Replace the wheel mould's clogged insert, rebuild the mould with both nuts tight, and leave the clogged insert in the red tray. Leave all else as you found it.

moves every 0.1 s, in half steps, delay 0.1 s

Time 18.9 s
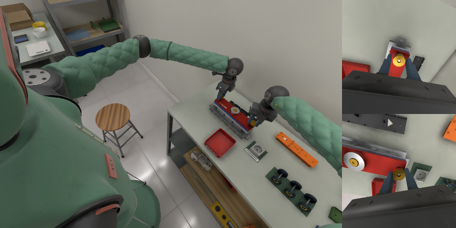C554 R614669360500600500589500454042e607577238 L580669407500600500577500564042e459613446

R498496499500536500500 L498498499500538500500
R498496499500580500500e498504520 L500498500500580500500e513496494
R498498499500604500500 L500496500500604500500
R498496501500610500500 L498496501500612500500e513488496
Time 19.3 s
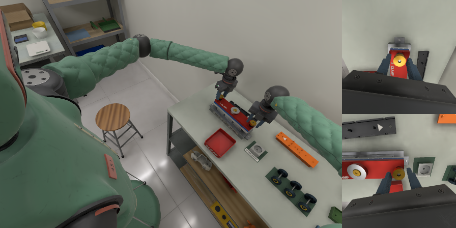C554 R614669360500600500559500419042e607576238 L580669407500600500597500523042e459611446

R499498498500612500500 L498496501500614500500
R499496498500612500500 L498496501500614500500e513488496
R498498499500610500500e498500521 L498498499500610500500
R498496501500612500500 L498496499500612500500
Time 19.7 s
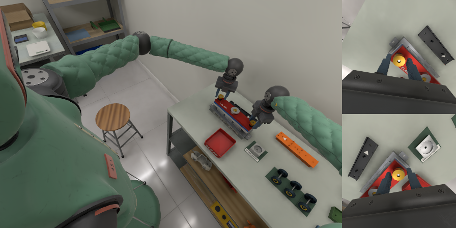C554 R614669360500600500473500404042e607575239 L580670407500600500578500437042e459608447

R498494501499612498500 L499496498500612500500
R498498499500612500500 L498496501500612500500e517494493
R498498499500610500500 L498498501500610500500
R498498499500610500500 L498496501500610500500e515494493
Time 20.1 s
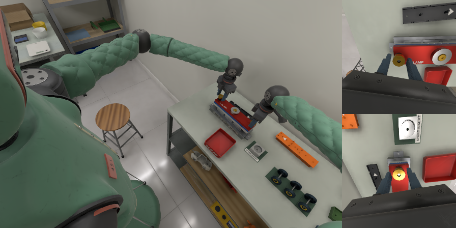C554 R614669360500600500417500444042e607573239 L580669408500600500518500402042e459605447

R498498499500610500500 L497498497500612500500
R498496499500610500500e497500518 L499496498500612500500e517494493
R498496499499610498500 L498498499500610500500
R498494501499612498500 L498496499500612500500e517494493
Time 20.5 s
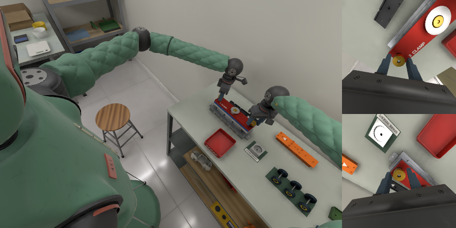C554 R614669360500600500405500531042e606571240 L580669407500600500433500426042e460603447

R498496501500610500500 L498496499500612500500
R498496499500608500500 L500496500500612500500
R499498498500612500500e498500520 L498498499500614500500e517498493
R499496498499612498500 L498496499500612500500
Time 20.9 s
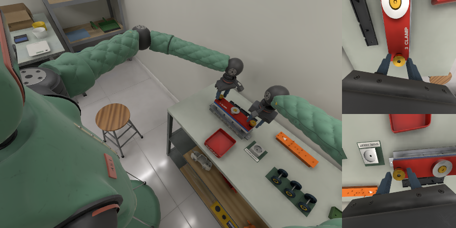C554 R614669360500600500455500589042e606569241 L580670407500600500400500497042e460601447

R498496499499614498500 L498496499500614500500e515496493
R496496499500610500500 L498496501500612500500
R498496501502612499500e498500521 L498496501499612498500e513500494
R499498498500610500500 L498498499499610498500
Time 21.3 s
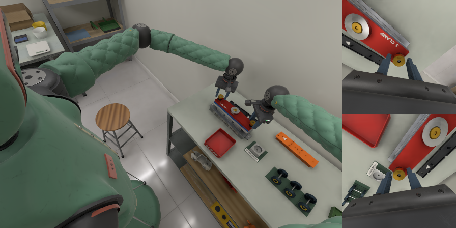C554 R614669360500600500534500594042e606567242 L580669408500600500429500571042e460599448

R498496499500612500500 L498498499500612500500e513496494
R498498499500610500500e497498524 L498498499502610499500
R498496501500590500500 L499494498500590500500
R498496499500548500500 L498496499500550500500
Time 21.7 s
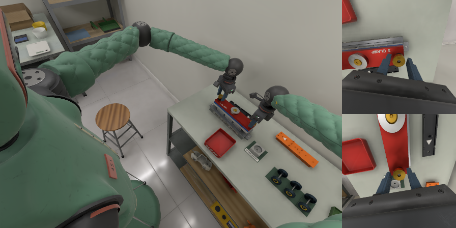C554 R614669360500600500584500554042e605563243 L580669407500600500487500599042e460597448

R498498499
hold
hold
R498496499500500500476 L498496499500500500476
R498496499499494498500 L498496499500494500500
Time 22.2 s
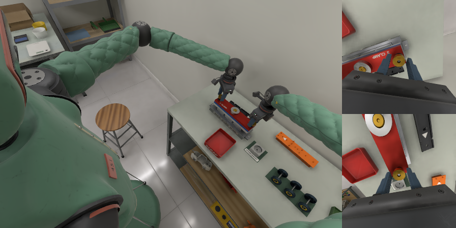C554 R614669360500600500587500549042e605563243 L580669407500600500493500600042e460597448

R498496499499462498500 L499496498500462500500
R498498499500428500500 L499498498500428500500
R498498499500404500500 L498498499500404500500e514516492
R498498499500392500500 L498498499500390500500
